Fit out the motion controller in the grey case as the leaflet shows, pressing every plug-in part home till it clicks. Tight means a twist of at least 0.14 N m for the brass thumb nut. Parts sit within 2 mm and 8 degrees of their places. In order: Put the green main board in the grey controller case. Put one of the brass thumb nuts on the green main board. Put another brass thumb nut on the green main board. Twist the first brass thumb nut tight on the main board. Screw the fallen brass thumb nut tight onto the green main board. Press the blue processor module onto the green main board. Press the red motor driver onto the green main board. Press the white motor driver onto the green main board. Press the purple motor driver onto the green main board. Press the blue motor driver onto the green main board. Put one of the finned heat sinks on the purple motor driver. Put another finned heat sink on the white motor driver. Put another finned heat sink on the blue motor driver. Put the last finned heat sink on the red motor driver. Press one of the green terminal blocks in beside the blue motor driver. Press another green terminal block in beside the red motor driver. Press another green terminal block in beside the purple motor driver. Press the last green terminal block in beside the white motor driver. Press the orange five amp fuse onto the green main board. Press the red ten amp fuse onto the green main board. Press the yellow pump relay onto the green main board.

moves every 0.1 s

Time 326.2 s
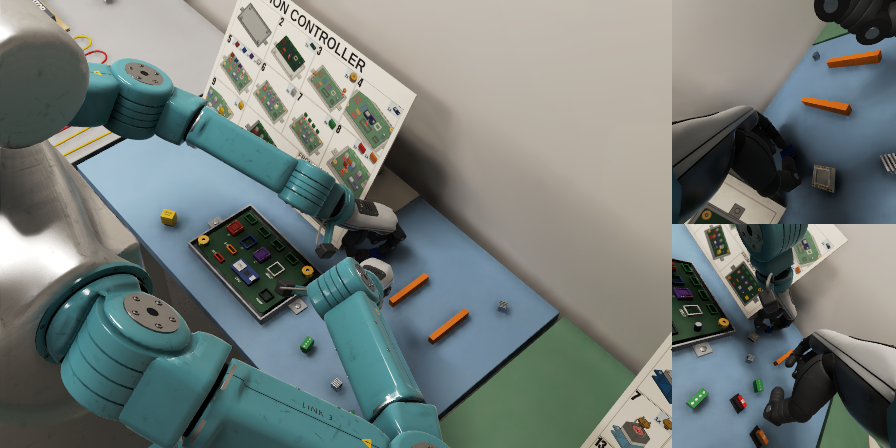C551 R515761415500600500550500587022t517521607i516573608m507543574e521700324 L520780456503600501406503467008t518470606i518439608m506457574e430708471

Lt500497500i500505500
Lt500497500i501505500
L500499500t500500499i500501499
L499493500t500497498i500503498m500500498
L497485500500502500500t501494496i501505496m500500497
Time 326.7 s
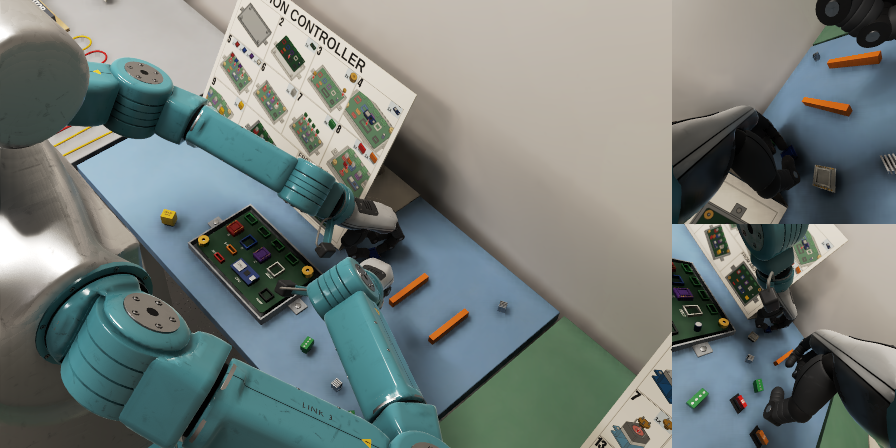C551 R515761415500600500550500587022t517521607i516573608m507543574e521700324 L519779456503600501406503467004t518469606i518442608m506457574e430707472

L490474501500507500500i501506496m500500497e491486525
L479467502500514500500t500493497i501509496m500500497e482480538
L463465503499525501500i502509496m500500497e469475549
L449468503499534501500m500500497e458470552
L440477504500540501500t500493496m500500497
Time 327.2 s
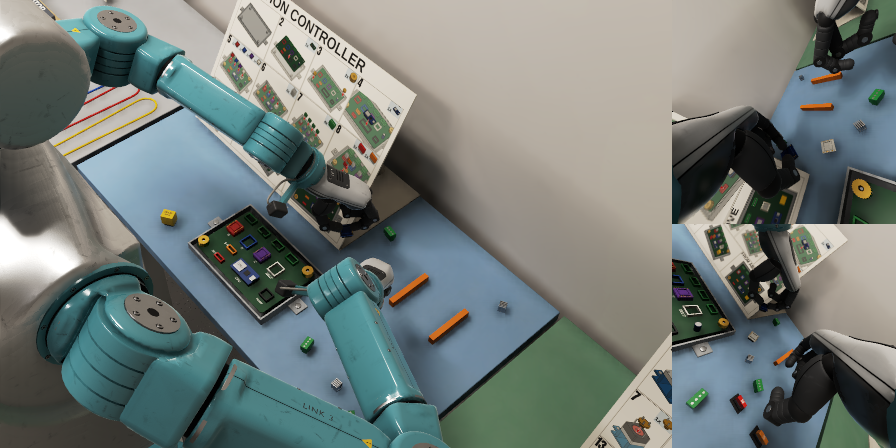C551 R515761415500600500549500587022t517521607i516573608m507543574e521700323 L505763457503600500400503500003t518468607i519442608m506456569e418697492

L438487504500542501500
L443499503499539501500m500500497
L449507503499535501500e476473518
L455513503499531501500m500500497e481484511
L461518503499526501500e482500506
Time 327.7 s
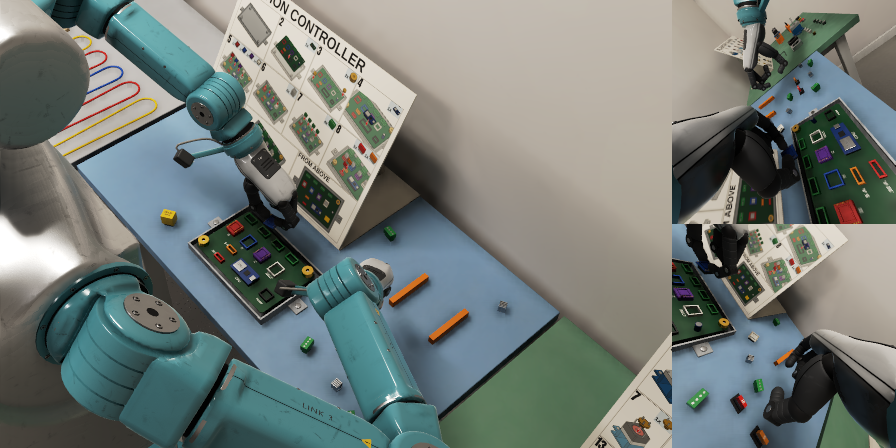C551 R515761415500600500549500587022t517521607i516573608m507543574e521700323 L477763459502600499421502561003t518468607i519442608m506456565e401684505

L470520502499520500500e485512502
L482518501499512500500m500499499e493513499
L493513500e498509498
L498509500500501501500
L500505500
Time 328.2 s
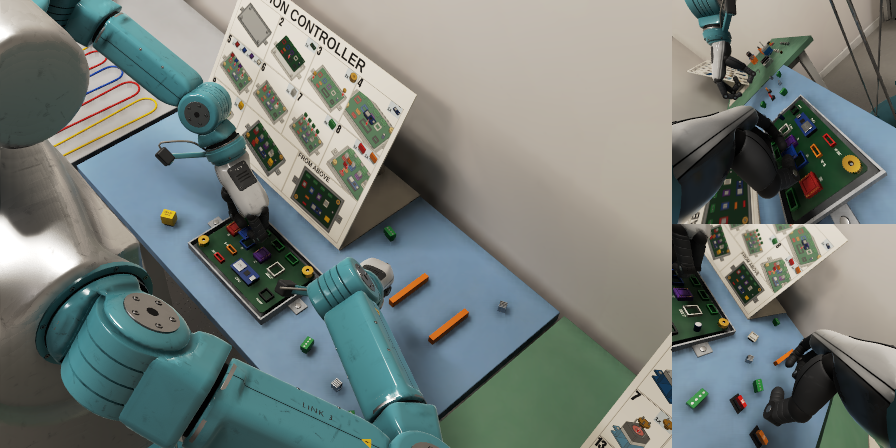C551 R515761415500600500550500587022t517521607i516573608m507543574e521700324 L468771459502600498434503575004t518468607i519442608m506455563e396688505

L500503501
hold
L500501500
hold
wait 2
L500503500500500503500
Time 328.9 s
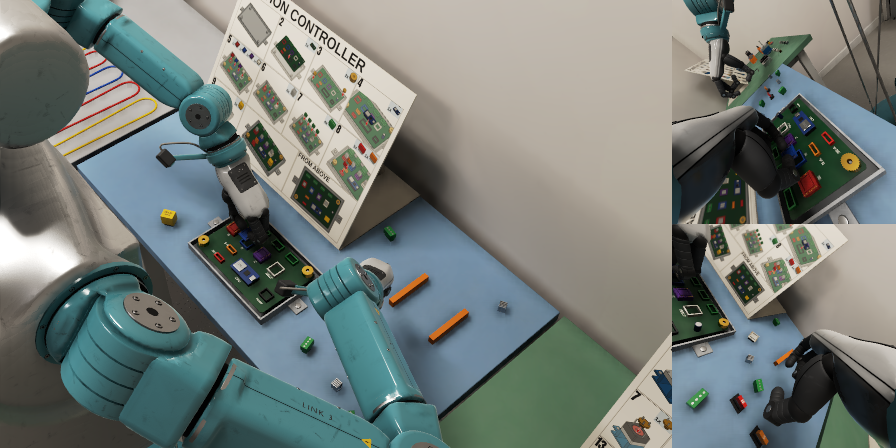C551 R515761415500600500549500587022t517521607i516573608m507543574e521700324 L468771459502600498434503575004t518468607i519442608m506455563e397689505

L501506500499500506500
L501506500499500506500
L501505500
L500503500500500501500
L501502500
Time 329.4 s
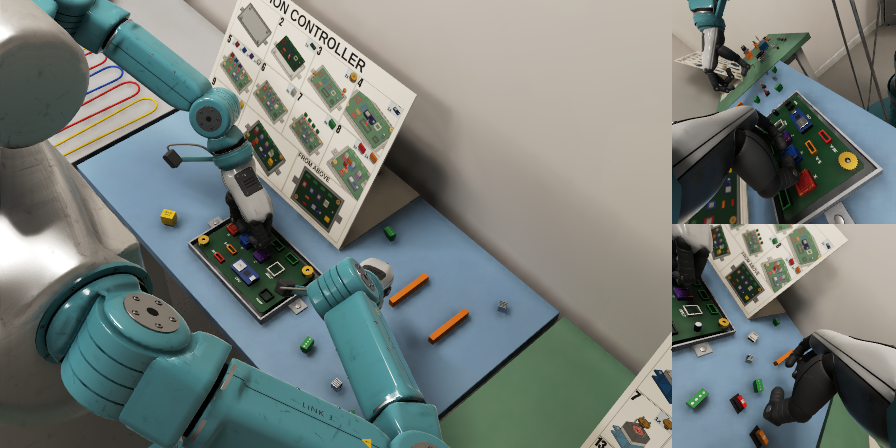C551 R515761415500600500549500587022t517521607i516573608m507543574e521700324 L468774459494600497434499575004t518468607i519442608m506455563e399690504

L501501500
L501502499
L500502500
L500502500
L500503500
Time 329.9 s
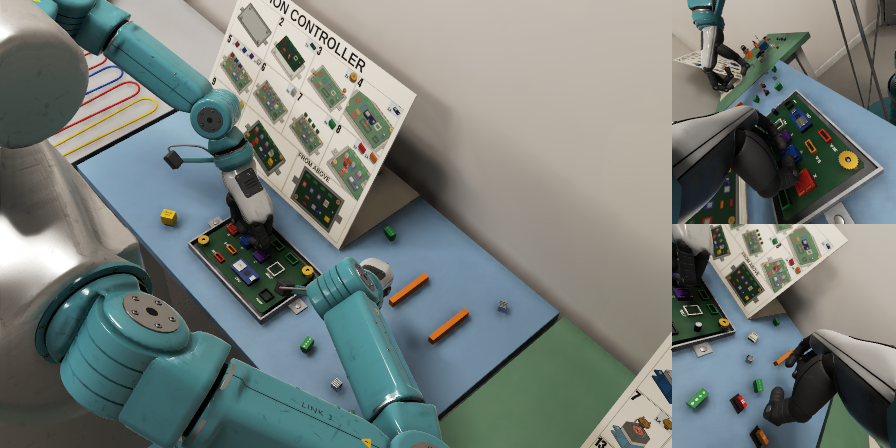C551 R515761415500600500549500587022t517521607i516573608m507543574e521700324 L468775459494600497434499575004t518468607i519442608m506455563e400691503

hold
hold
hold
R499502506500499500500 L500502500
R498505514500498500500 L499504500
R496510527501497499500 L499507500
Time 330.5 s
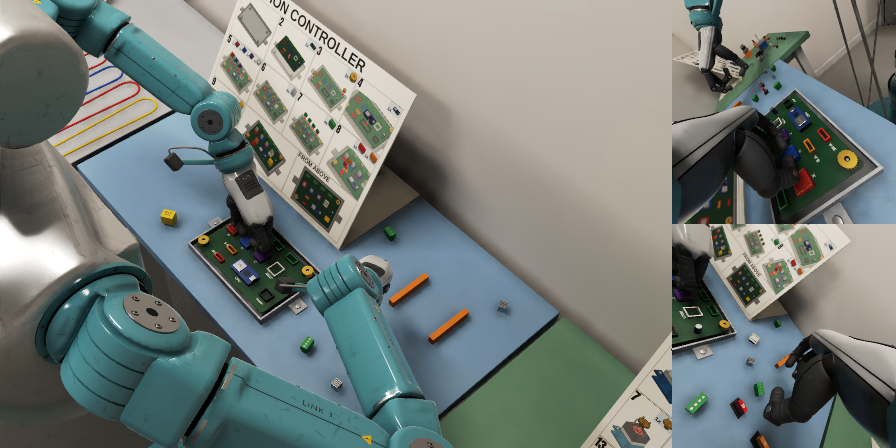C551 R514762418500600500548500588022t517521607i516573608m507543574e521701326 L468776459495600497434499575004t518468607i519442608m506455563e400692503

R495515538501497499500e500515537 L498510500
R493519547501496499500 L497511500
R493520550501495499500 L497511499
R494520542501496500500 L497511499
R496519531501497500500 L498510499
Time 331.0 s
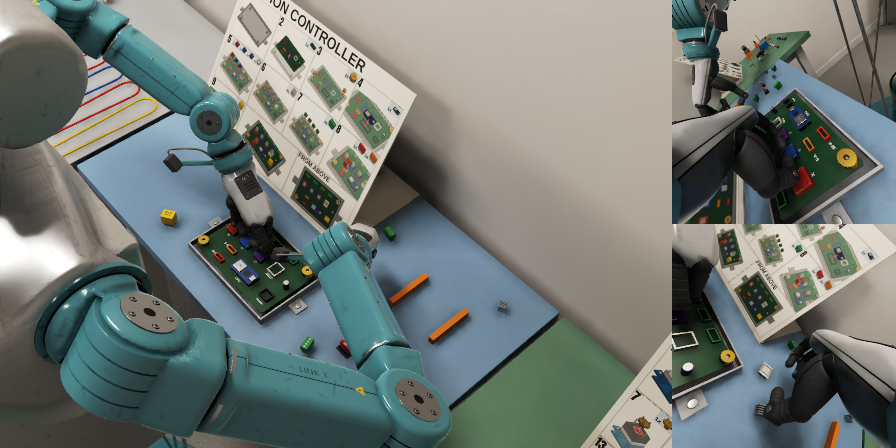C551 R511771440501600501542498591022t517521607i516573608m507543574e519709347 L468776459496600496434500575004t518468607i519442608m506455563e399693503

R499515517 L499505499
R500511507 L500501499
L500500499
R500502500
R500501500
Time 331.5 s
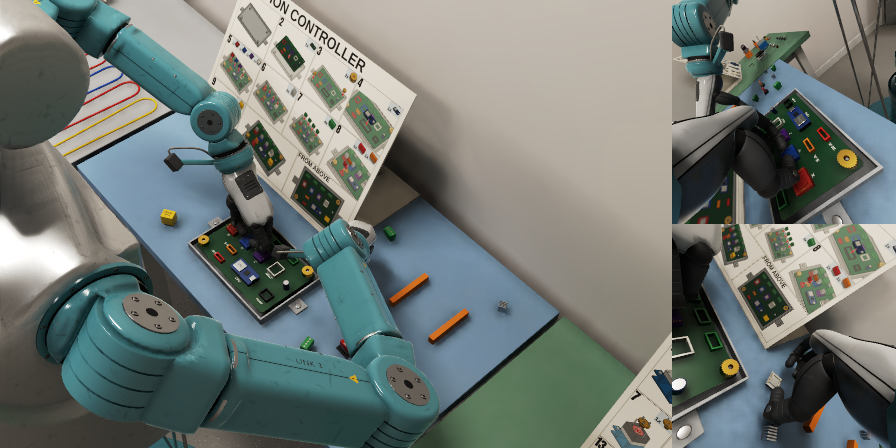C551 R511776444501600502541498591022t517521607i516573608m507543574e517712352 L468776459495600497434499575004t518468607i519442608m506455563e399692503

hold
hold
hold
R500502499t501505500i501495500 L500500499t500496498i500504498
R500505499501500500500 L500499500t500500499i500501500
R501507499t500504500i501495500 L500495500t500501500i500499500
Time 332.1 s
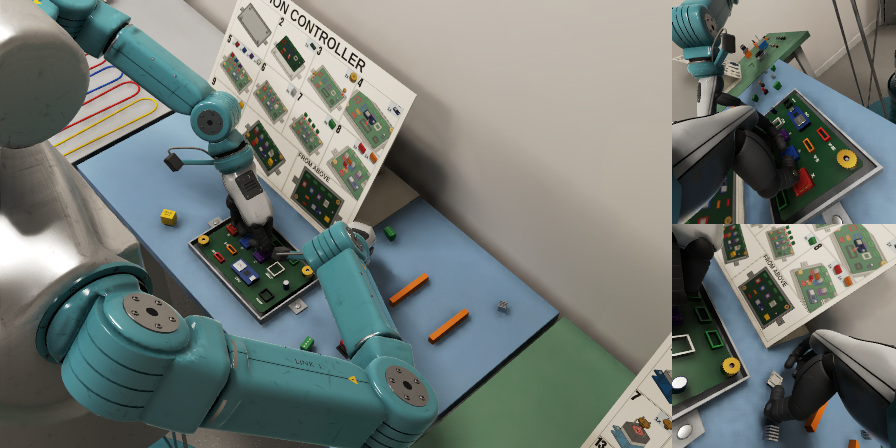C551 R511777444501600502541497591017t517524607i517569608m507543574e516713351 L468776459494600497434499575004t518468607i519442608m506455563e400692503

R501507499t500502500i501495500 L499491501t500502500i500498500
R500505500i501495500 L493485505t500503500i500495500m500500501
R500504500t500502500i500495500 L486481511t500504500i499493500m500501505e484484509
Rt500503500i500495500 L477477519t500502499i499495499m500500506
Rt500504500i500495500 L472475522m500500506
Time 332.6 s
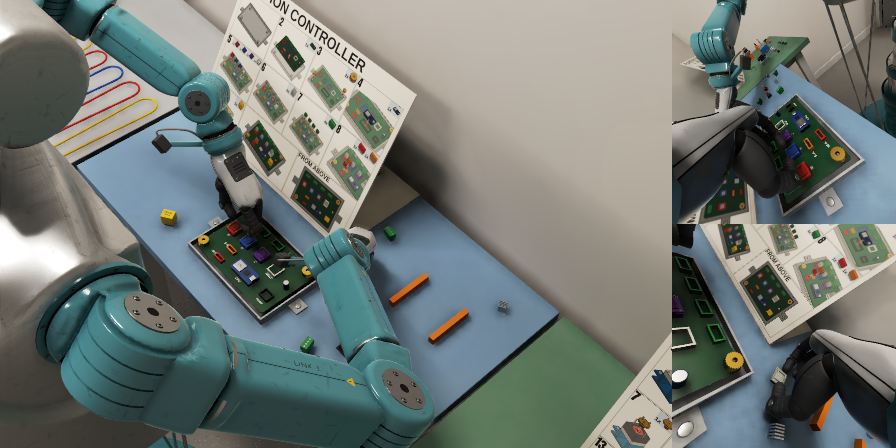C551 R511780444501600503541497591010t517528607i518562608m507543574e516714351 L463768464495600497434499575011t518472607i518435608m506456567e393686507

Rt500504500i500495500 L476479518m500500506
Rt501504500i501495500 L484486512t500499500
Rt501504500i501494500 L493494505m500500503
Rt500500499i500499499 L498498502
R500501500t500502497i501497497m500500499 Lm500500501
